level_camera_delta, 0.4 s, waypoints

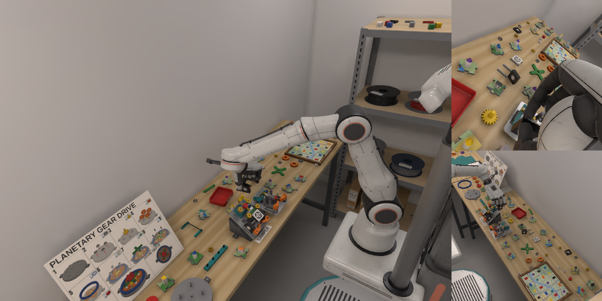R 16 840 1012, -2 100 7, 45 -5 89, 1, tips 24 50 154, 26 81 156, 9 64 89, -14 60 80, -31 60 72. Base. Camera 1004, -4 54 84, 100 8 0

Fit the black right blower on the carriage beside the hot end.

R595545495500520500499t501505497i501495498m500500500r500500500l501500500 B500500500
